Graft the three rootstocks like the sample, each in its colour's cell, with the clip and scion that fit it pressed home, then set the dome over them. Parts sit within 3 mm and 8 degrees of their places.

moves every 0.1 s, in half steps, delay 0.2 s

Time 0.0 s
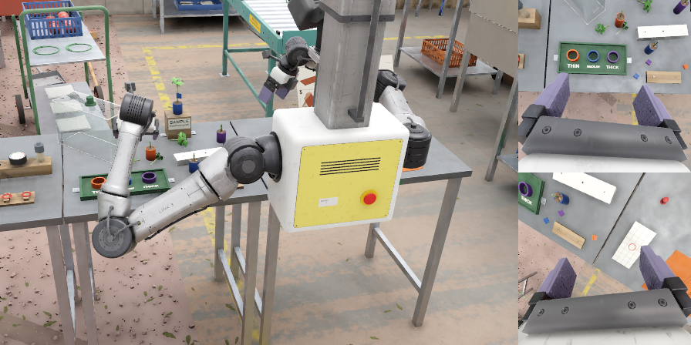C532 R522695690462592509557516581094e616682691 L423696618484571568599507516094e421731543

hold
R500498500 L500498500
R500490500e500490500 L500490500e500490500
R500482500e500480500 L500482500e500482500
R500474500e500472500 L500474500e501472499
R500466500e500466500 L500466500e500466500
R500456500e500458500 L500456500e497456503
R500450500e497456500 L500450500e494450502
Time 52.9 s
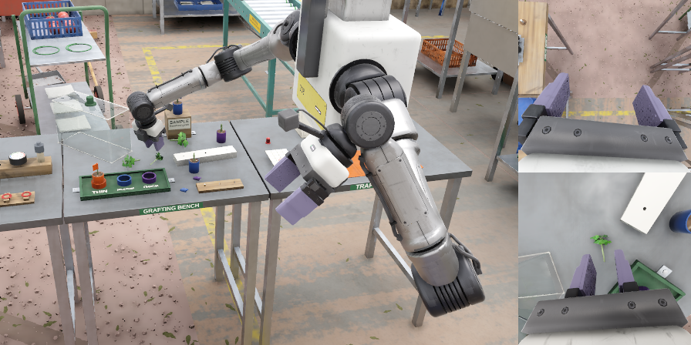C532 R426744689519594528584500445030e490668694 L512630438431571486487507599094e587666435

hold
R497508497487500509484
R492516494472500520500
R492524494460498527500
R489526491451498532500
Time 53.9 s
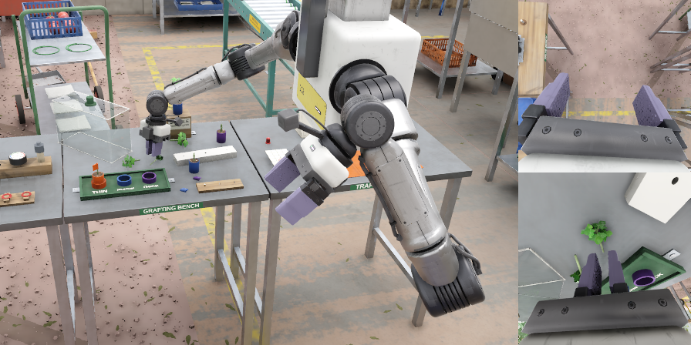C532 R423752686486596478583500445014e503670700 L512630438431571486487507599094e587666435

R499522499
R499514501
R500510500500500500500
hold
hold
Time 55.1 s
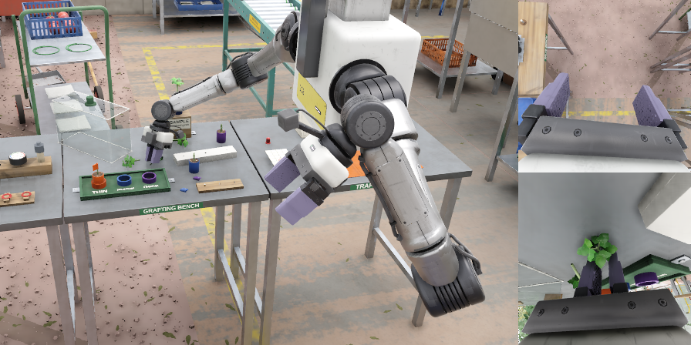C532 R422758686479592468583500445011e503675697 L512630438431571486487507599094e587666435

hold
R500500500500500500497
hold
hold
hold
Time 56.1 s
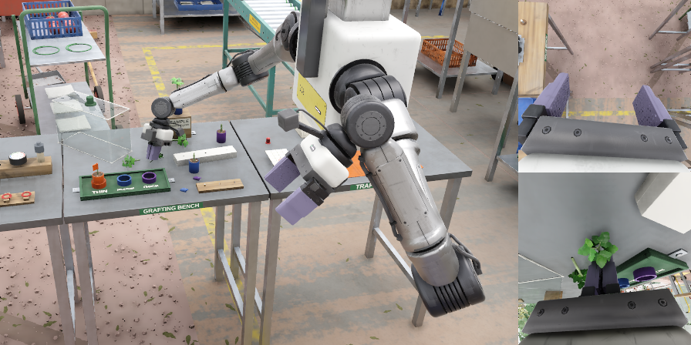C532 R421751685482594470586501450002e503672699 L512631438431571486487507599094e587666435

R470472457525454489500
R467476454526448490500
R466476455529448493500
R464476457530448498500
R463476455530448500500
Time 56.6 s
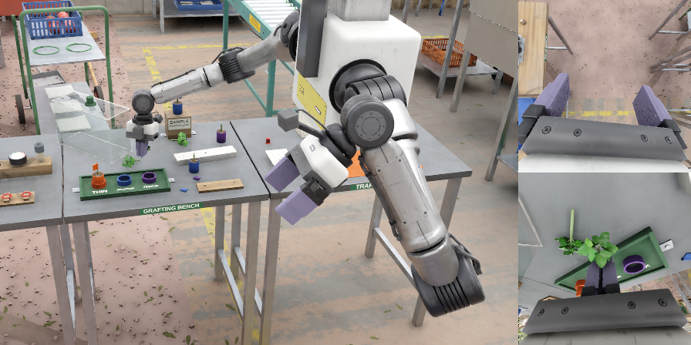C532 R414745674498599488599500488002e490670693 L512630438431571485487507599094e587666435

R463476455530450503500
R462476457529450506500
R462476457528448507500
R460474455526448512500
R459474454526450514500
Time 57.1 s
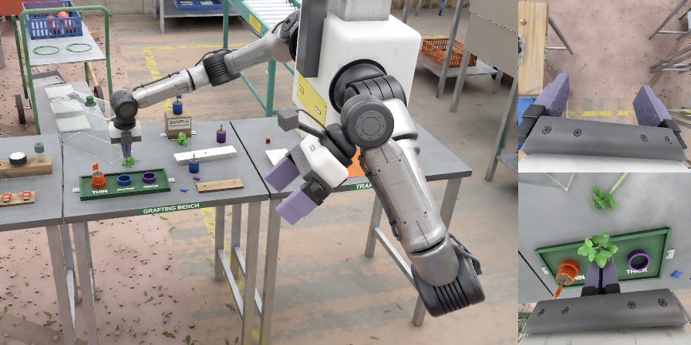C532 R403738662494599515593500537002e479669684 L512630438431571485487507599094e587666435

R457476455525450516500
R462478457520452517500
R467480463515460516500
R472486469513466515500
R475490472510470515500
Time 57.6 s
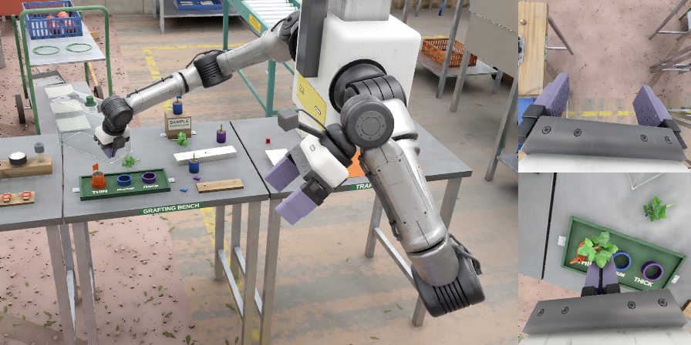C532 R392731650468591527565500576002e474668679 L512630438431571486487507599094e587666435

R479498476508474512500
R480510483505480509500
R484516490504488507500
R493512495
R500508500
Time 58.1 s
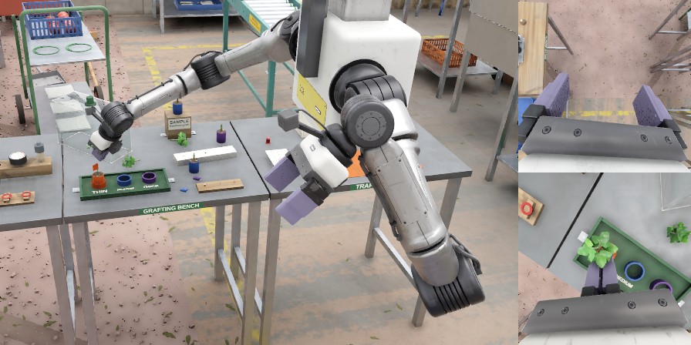C532 R386732645455586526550500587002e472669676 L512630438431571486487507599094e587666435

hold
R500502500
hold
R500502500
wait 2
R500502500
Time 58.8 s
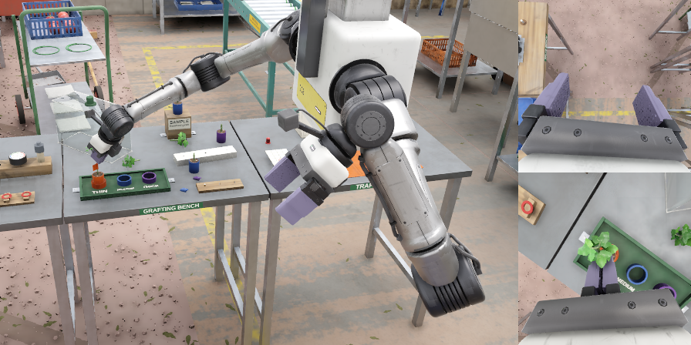C532 R386733645455585526549500587002e472669676 L512630438431571486487507599094e587666435

R501504499
R501506499
R500506500
hold
R499504501
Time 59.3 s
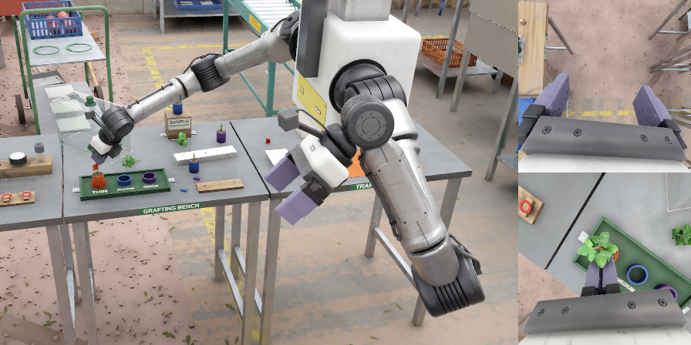C532 R386734645455585526549500587002e472670675 L512630438431571486487507599094e587666435

R499506501
R499506501503500503500
R501508501508500512500
R503508500513498521500
R506508500515498526500
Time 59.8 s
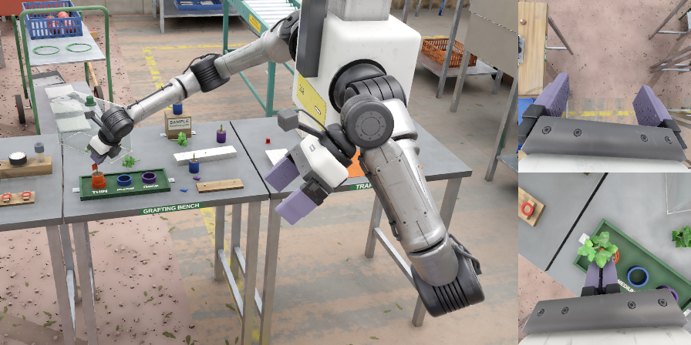C532 R386734645449581529549500587002e473670675 L512631438431571486487507599094e587666435

R507510499517500531500
R503506497517500531500
R503502497515500526500
R503500497510500518500
R503500497505500512500
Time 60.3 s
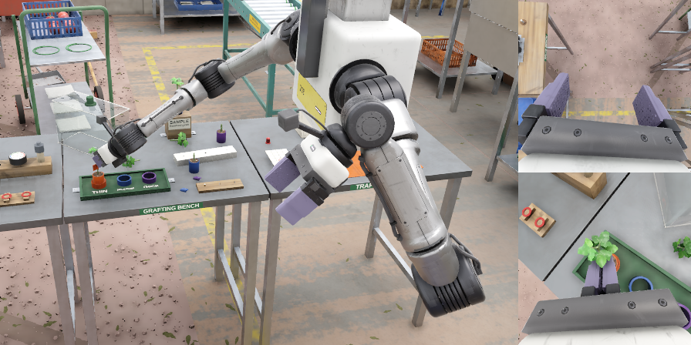C532 R387736644431561539549500587002e476675675 L512630438431571486487507599094e587666435

R500500500502500506500
hold
R500500500
hold
hold
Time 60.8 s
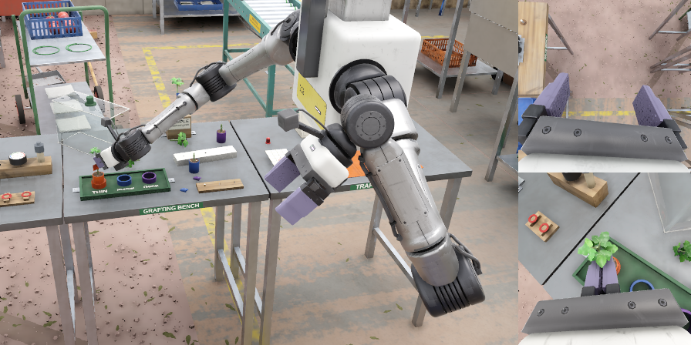C532 R387736644429557540549500587002e477676674 L512630438431571486487507599094e587666435

R500504500
R500508500
R500508500
R500508500
hold
R503506500
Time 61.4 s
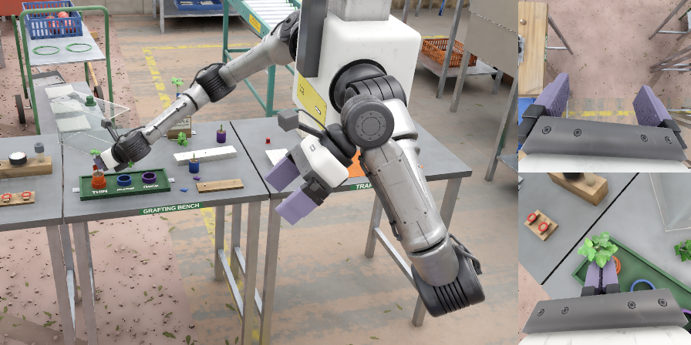C532 R387737644428557540549500587002e477677673 L512630438431571486487507599094e587666435

R501508499
hold
R501500499
hold
hold
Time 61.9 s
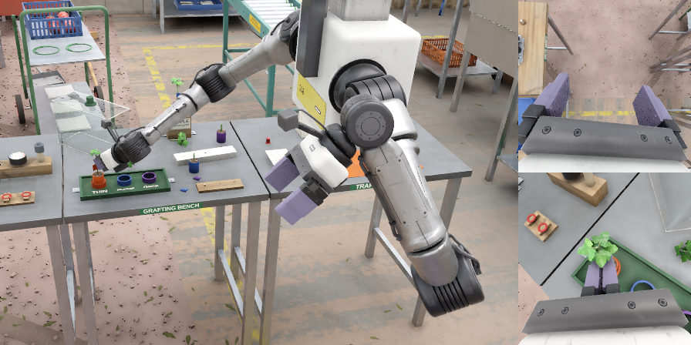C532 R387737644428557540549500587002e477677673 L512631438431571486487507599094e587666435

hold
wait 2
R501502499500500500540
R501502499500500500540
R501502499500500500540
R501500499499500499540
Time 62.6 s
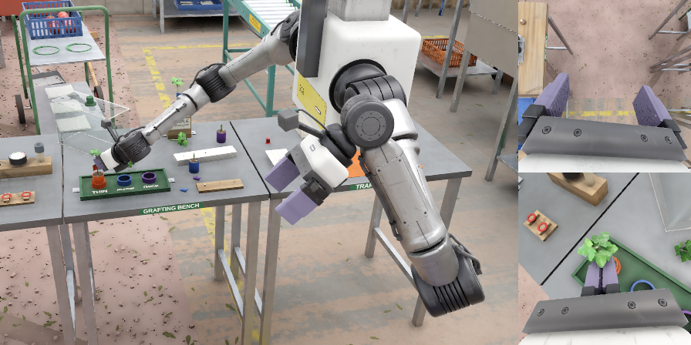C532 R387737644428557540549500587006e477677673 L512630438431571486487507599094e587666435

R500498500500500500540
R499498501500500500532
hold
hold
hold
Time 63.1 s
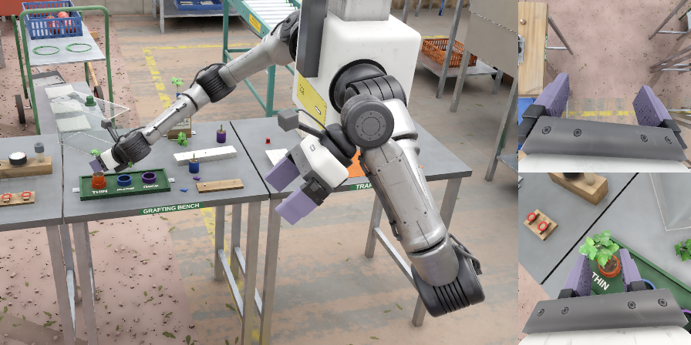C532 R387737644429557540549500587049e477677673 L512630438431571486487507599094e587666435

hold
R509500498
R526498487
R544496483500502500500
R550496487499504499500
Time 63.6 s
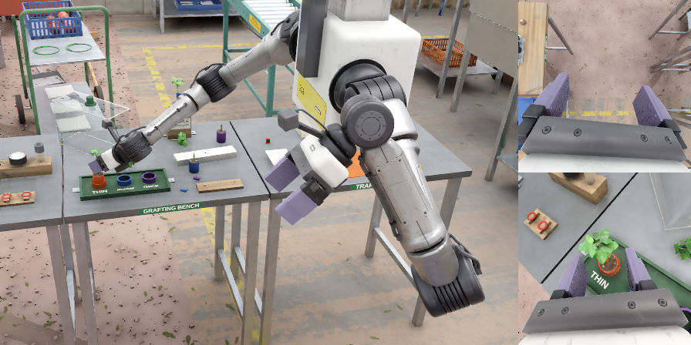C532 R390737643429557540549500587056e478677675 L512630438431571486487507599094e587666435

R558498505497508497500
R573498529498514494500
R591500545495518491500
R602502554494522490500
R606502559492526488500
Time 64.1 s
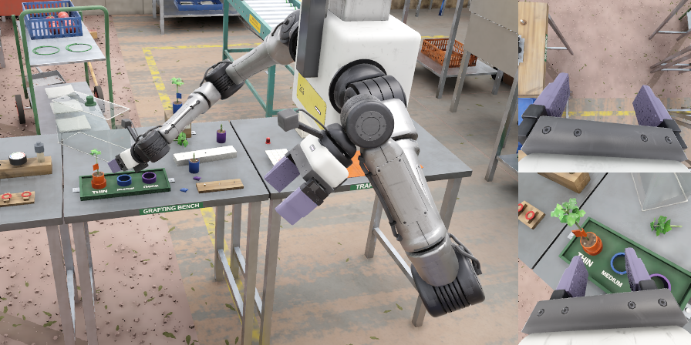C532 R409736646435562545557500582056e486676684 L512630438431571486487507599094e587666435

R605500562491526490500
R605500562491526490500
R607502560491526490500
R607502560489526491500
R604500560491526492500
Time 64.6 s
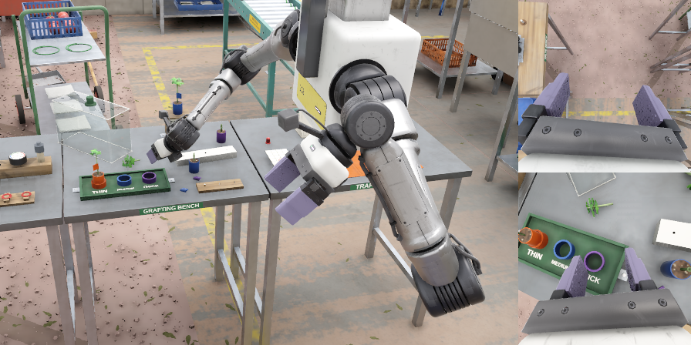C532 R438736662454571553575500566056e500668700 L512630438431571486487507599094e587666435

R593500554491524492500
R573500540492518494500
R545500524496512496500
R521502511
hold
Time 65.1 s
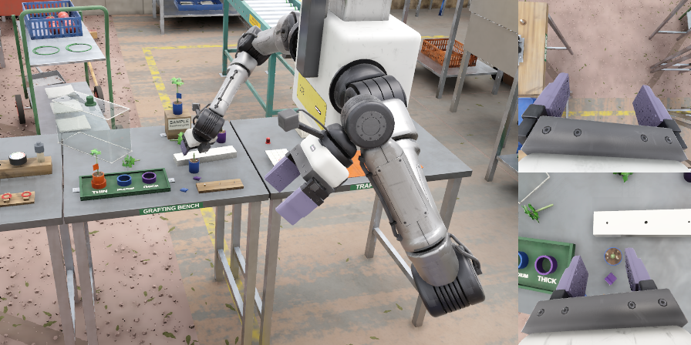C532 R460736675468577554586500551056e508657710 L512631438431571486487507599094e587666435

hold
hold
R497514505
R494530508
R494538511
R494538511
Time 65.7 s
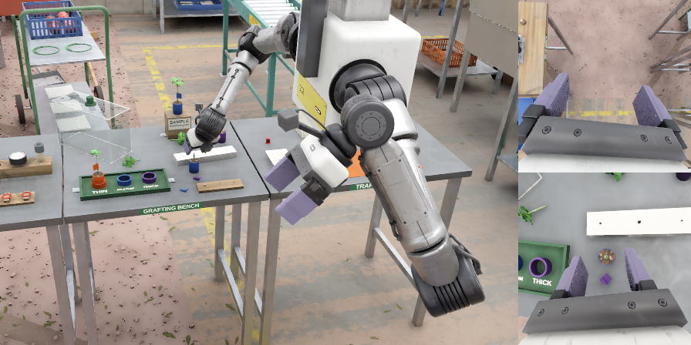C532 R460738676468578555586500551056e509658709 L512630438431571486487507599094e587666435

R494536511
R494536511
R494532508
R495524507
R497516505499500501500
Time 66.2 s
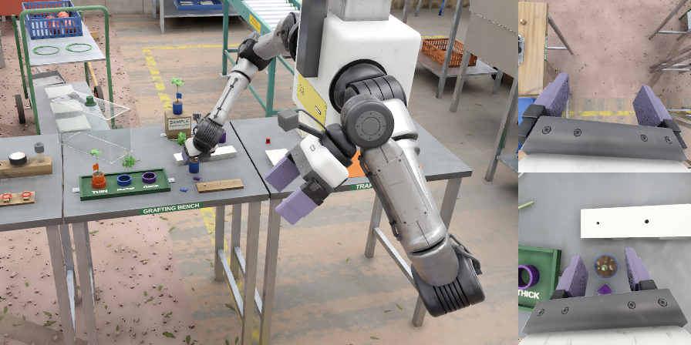C532 R458749679468578555586499551056e509663707 L512630438431571486487507599094e587666435

R498510504
R499504501
hold
hold
hold
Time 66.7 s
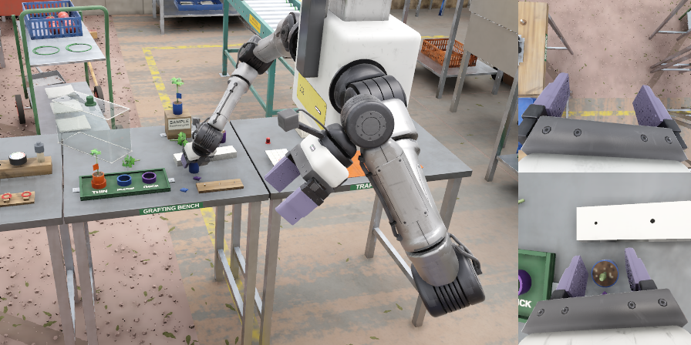C532 R458752680468578554586500551056e509664706 L512630438431571486487507599094e587666435

R500500500500500500476
hold
hold
hold
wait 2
R500490500
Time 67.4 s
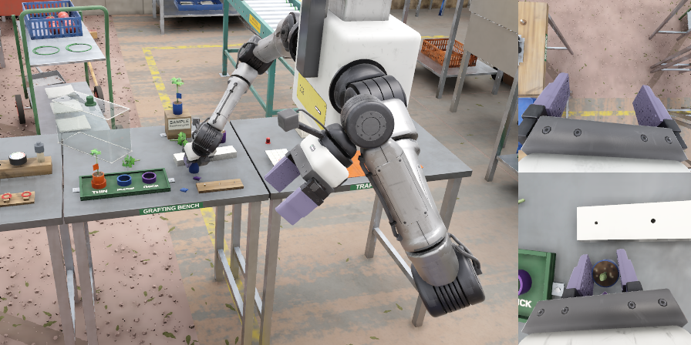C532 R458752680468578554586500551035e509664706 L512630438431571486487507599094e587666435

R500474500
R489464496500496500500
R470466487500488500500
R446474473500478500500
R425484460500470500500
